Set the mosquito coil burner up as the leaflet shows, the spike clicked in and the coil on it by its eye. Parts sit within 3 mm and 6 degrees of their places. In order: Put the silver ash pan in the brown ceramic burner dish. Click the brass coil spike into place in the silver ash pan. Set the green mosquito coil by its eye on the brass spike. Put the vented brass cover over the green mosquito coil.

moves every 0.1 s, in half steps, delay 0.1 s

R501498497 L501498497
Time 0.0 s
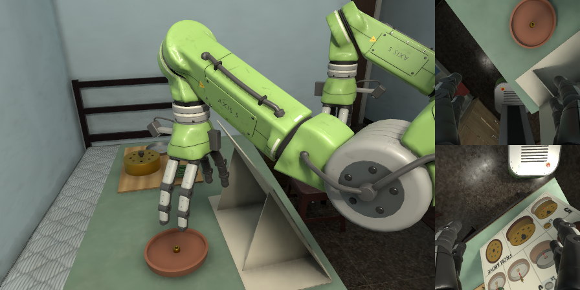C522 R565570420500600500452500412126t518426647i518574647m482574647r482426647e622535376 L486576370500600500548500588126t518574647i518426647m482426647r482574647e540539322

R501500497 L497502488500492500500
L489508472500478500500
R502500499 L479516457500470500500
R501502497 L472522445500468500500
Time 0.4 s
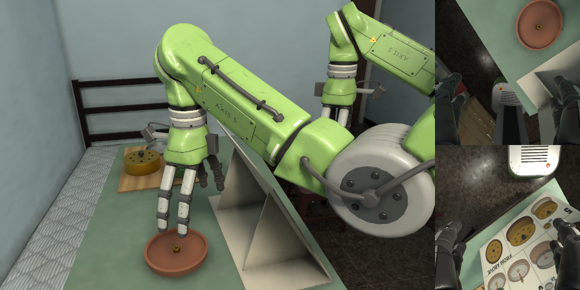C522 R565570420500600500452500412126t518426647i518574647m482574647r482426647e622535376 L484577366500600500538500592126t518574647i518426647m482426647r482574647e539540320

R501502497e500494500 L466526432500468500500
R501502497 L461530423500468500500
L459532419501468502500
R502502499 L459532419501468502500
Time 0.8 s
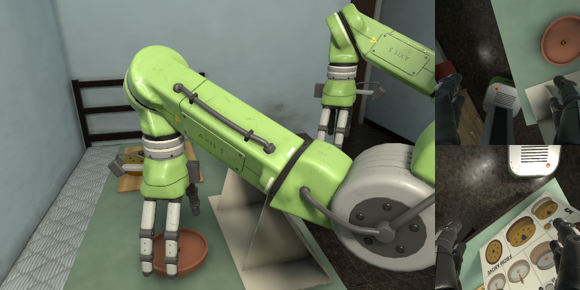C522 R565571420500600500452500412126t518426647i518574647m482574647r482426647e622535376 L475584351501600500515500599126t518574647i518426647m482426647r482574647e538543313

R502502499 L459532419500468500500
R502502499 L459532419498468501500
R502502499 L459532419498468501500
R502502499 L457532420499468503500
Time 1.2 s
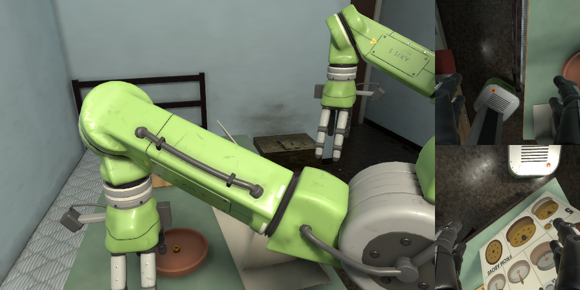C522 R565572420500600500452500412126t518426647i518574647m482574647r482426647e622535376 L466591334501600500490500599126t518574647i518426647m482426647r482574647e536545305

R501502497 L457532420501468502500
L460532421500468500500
R502502499 L464528426499468503500
L468524435499468503500
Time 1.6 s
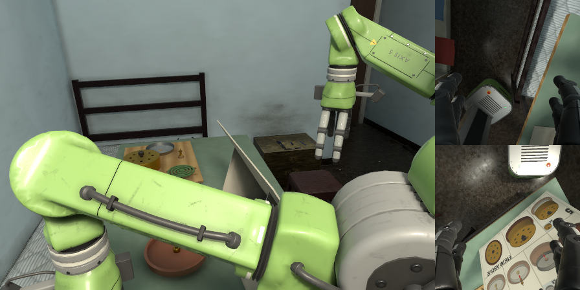C522 R564572419500600500452500412126t518426647i518574647m482574647r482426647e622536376 L458598318501600500468500595126t518574647i518426647m482426647r482574647e531543298

R504502500 L474520446499468503500
R504502500e502494499 L479514459499468503500
R503502501 L490508476500478500500
L498502490500490500500
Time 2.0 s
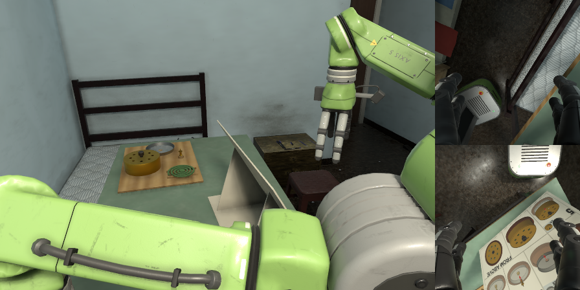C522 R565573419500600500452500412126t518426647i518574647m482574647r482426647e623535376 L451603305500600500444500583126t518574647i518426647m482426647r482574647e527541294

R502500499
hold
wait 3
R504498500 L503496501
hold
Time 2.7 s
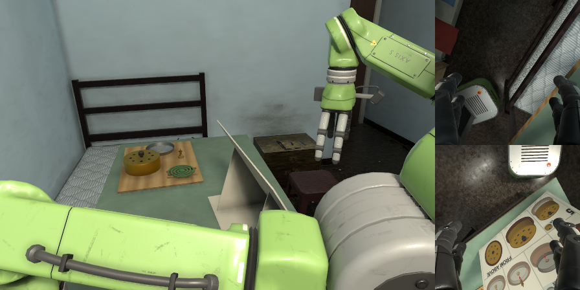C522 R564573419500600500452500412126t518426647i518574647m482574647r482426647e623535376 L451603305500600500442500582126t518574647i518426647m482426647r482574647e527541293

L504496500
hold
hold
B500499500
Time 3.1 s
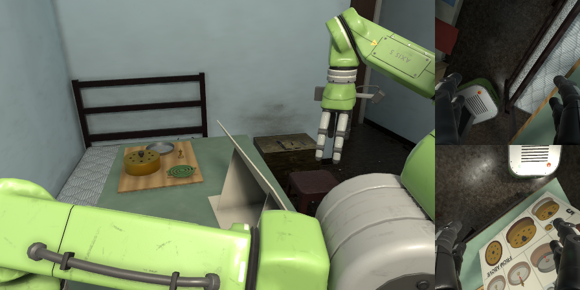C522 R565573420500600500452500412126t518426647i518574647m482574647r482426647e623535376 L451603305500600500442500582126t518574647i518426647m482426647r482574647e527541294

B502494499
B506484497
B510473496
B514463494
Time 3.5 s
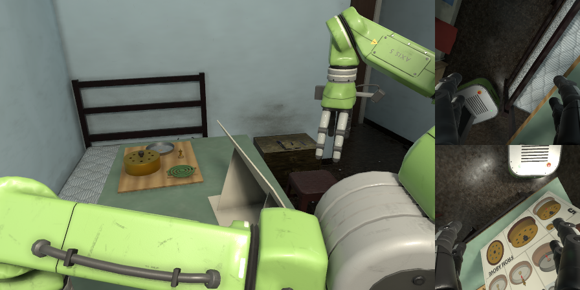C522 R565572422501600501452501413126t518426647i518574647m482574647r482426647e624535379 L451603308500600501443500582126t518574647i518426647m482426647r482574647e528541297

B517455492
B519448491
B521443491
B522441490
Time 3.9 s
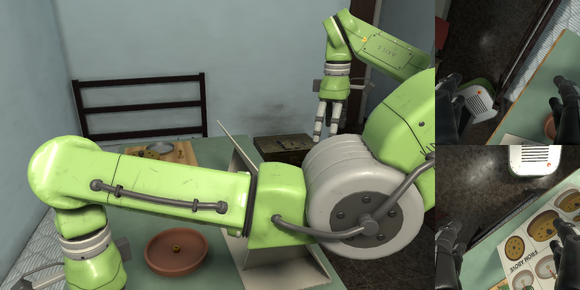C522 R571573445500600500450500414126t518426647i518574647m482574647r482426647e628535399 L454603333500600500444500583126t518574647i518426647m482426647r482574647e530541320

B522439490
R503498497 B522440490
B521443490
B519448491
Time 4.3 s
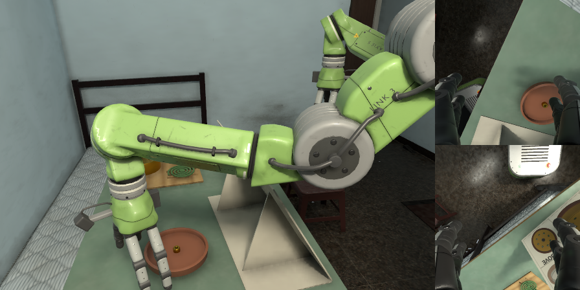C522 R579573474500600500447500415126t518426647i518574647m482574647r482426647e635535427 L459603366500600500447500585126t518574647i518426647m482426647r482574647e535541350

B517454492
B514462494
B510471495
B507482497
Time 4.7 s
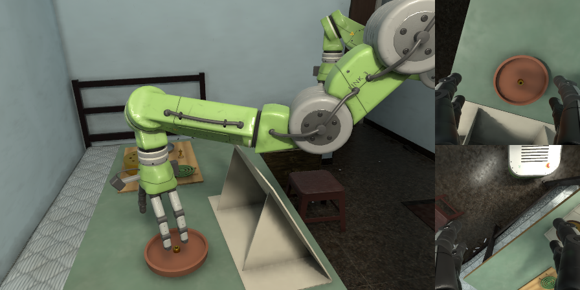C522 R586573496500600499445500416126t518426647i518574647m482574647r482426647e641535448 L463603390500600500449500586126t518574647i518426647m482426647r482574647e539541374

B503492499
B503497499
B507496498
B513492497
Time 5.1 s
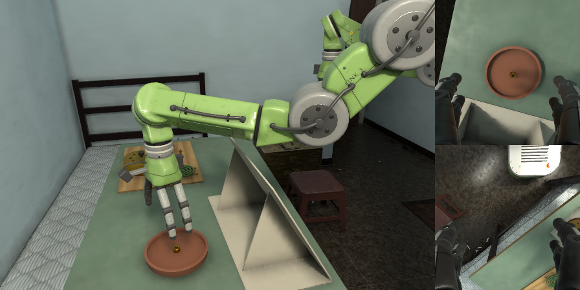C522 R589573502500600500444500417126t518426647i518574647m482574647r482426647e643535453 L465603398500600500450500586126t518574647i518426647m482426647r482574647e540541380

B519487496
B525482494
B531479492
B535476491
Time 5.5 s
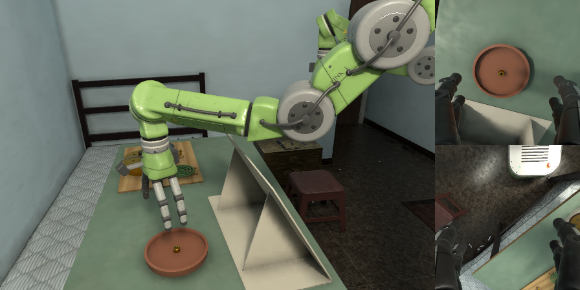C522 R586573511500600500443501418126t518426647i518574647m482574647r482426647e639535462 L461603408500600501451500587126t518574647i518426647m482426647r482574647e536541390

B539473490
B543470490
B546468489
B549466488
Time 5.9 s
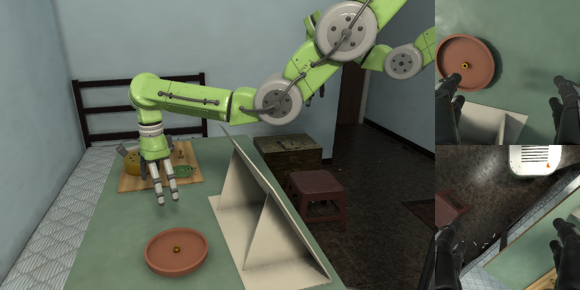C522 R583573529500600500441500419126t518426647i518574647m482574647r482426647e634535481 L455603430500600500453500588126t518574647i518426647m482426647r482574647e528541413

B552465487
B554463487
B555462486
L502498499 B555462486
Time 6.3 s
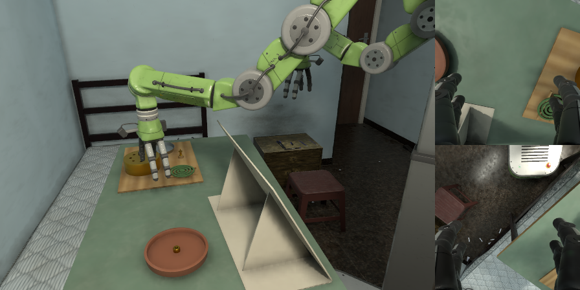C522 R577573560500600500438500422126t518426647i518574647m482574647r482426647e627535507 L446603466500600500457500590126t518574647i518426647m482426647r482574647e519541442

B555462486
B555462487
B553463487
B552464487
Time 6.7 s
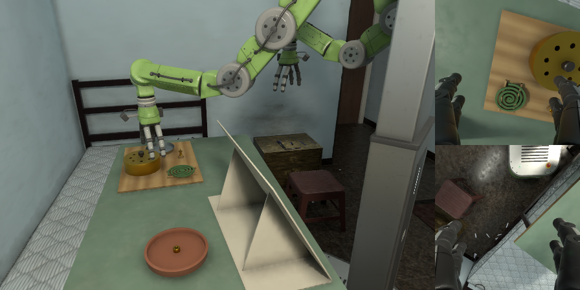C522 R573573590500600500435500424126t518426647i518574647m482574647r482426647e621535535 L438603502500600500461500592126t518574647i518426647m482426647r482574647e510541475

B549466488
B546468489
B543470490
B539473490
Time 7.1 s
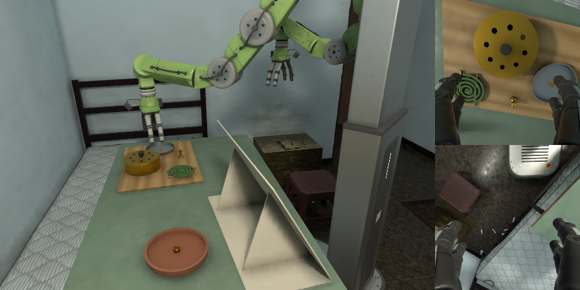C522 R571573618500600500432500427126t518426647i518574647m482574647r482426647e617535560 L432603534500600500464500593126t518574647i518426647m482426647r482574647e504541504

B534477491
B530480493
B525483494
B519487495
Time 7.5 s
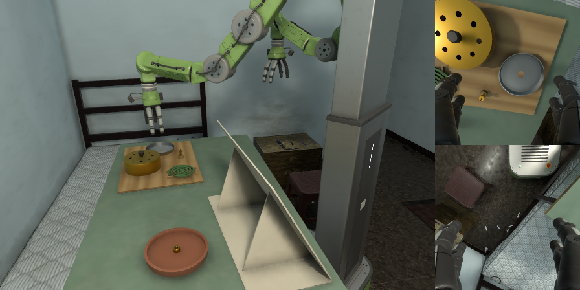C522 R570573637500600500430500429126t518426647i518574647m482574647r482426647e615535578 L429603558500600500467500594126t518574647i518426647m482426647r482574647e500541525

B513491497
B507495498
hold
hold
